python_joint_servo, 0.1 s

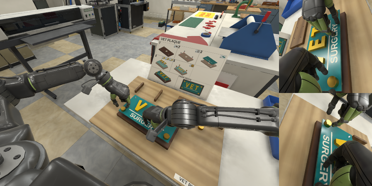R joints 91 17 -101 118 57 -54 53, 348 95 71, 0 1 -100, 48 87 1, 19, tips 15 23 124, 15 71 125, 6 44 74, -10 40 66, -21 39 60. L joints 70 76 -72 114 109 -63 -45, 388 258 91, 0 1 -100, -24 97 1, 19, tips 15 -23 125, 15 -71 125, 7 -44 74, -10 -40 66, -22 -40 58. Torso joints 407. Base. Camera 94 35 529, 66 29 -70, 40 -92 0
right.servo_j([1.595, 0.293, -1.767, 2.064, 0.988, -0.934, 0.923])
right.gripper.move(0.019)
right.move_thumb(0.015, 0.023, 0.124)
right.move_index(0.015, 0.071, 0.125)
right.move_middle(0.006, 0.044, 0.074)
right.move_ring(-0.010, 0.040, 0.066)
right.move_little(-0.021, 0.039, 0.060)
left.servo_j([1.215, 1.318, -1.254, 1.985, 1.908, -1.097, -0.786])
left.gripper.move(0.019)
left.move_thumb(0.015, -0.023, 0.125)
left.move_index(0.015, -0.071, 0.125)
left.move_middle(0.007, -0.044, 0.074)
left.move_ring(-0.010, -0.040, 0.066)
left.move_little(-0.022, -0.040, 0.058)
torso.move(0.407)
base.move(0.000, 0.000, 0.000)

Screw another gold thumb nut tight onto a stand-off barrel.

right.servo_j([1.566, 0.298, -1.791, 2.059, 0.941, -0.925, 0.931])
right.gripper.move(0.020)
right.move_thumb(0.012, 0.022, 0.125)
right.move_index(0.016, 0.072, 0.126)
right.move_middle(0.006, 0.044, 0.075)
right.move_ring(-0.010, 0.040, 0.067)
left.servo_j([1.206, 1.359, -1.258, 2.043, 1.827, -1.020, -0.611])
left.move_little(-0.021, -0.040, 0.058)
